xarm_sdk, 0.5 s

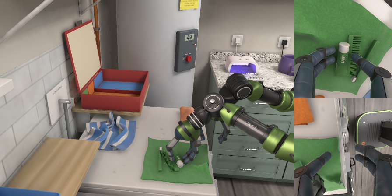R 415 -105 58, -1 0 -100, -100 1 1, 50, tips 0 -34 145, 12 33 147, -12 33 147. L 541 3 30, 19 6 -98, 92 33 20, 33, tips 0 26 146, 12 -25 147, -12 -24 147. Base. Camera 575 778 628, 10 -90 -42, -99 -12 1
right.set_servo_cartesian([414.6, -104.7, 58.1, 179.6, 0.2, -90.5])
right.set_gripper_position(336)
right.move_thumb(0.0, -34.0, 145.5)
right.move_index(11.5, 33.1, 146.6)
right.move_middle(-11.5, 32.8, 146.6)
left.set_servo_cartesian([540.8, 3.2, 29.8, 168.7, 0.4, 109.8])
left.set_gripper_position(222)
left.move_thumb(0.0, 25.5, 145.6)
left.move_index(11.5, -24.5, 146.7)
left.move_middle(-11.5, -24.4, 146.7)
base.move(0.0, 0.0, 0.0)

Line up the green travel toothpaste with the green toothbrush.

right.set_servo_cartesian([414.8, -104.8, 58.0, 179.6, 0.2, -90.5])
right.set_gripper_position(338)
right.move_thumb(0.0, -33.9, 145.6)
right.move_index(11.5, 33.3, 146.6)
right.move_middle(-11.5, 33.0, 146.5)
left.set_servo_cartesian([540.5, 3.1, 27.0, 166.2, 0.5, 109.8])
left.set_gripper_position(204)
left.move_thumb(0.0, 23.5, 145.6)
left.move_index(11.5, -22.0, 146.8)
left.move_middle(-11.5, -21.7, 146.7)
base.move(0.0, -0.2, 0.0)
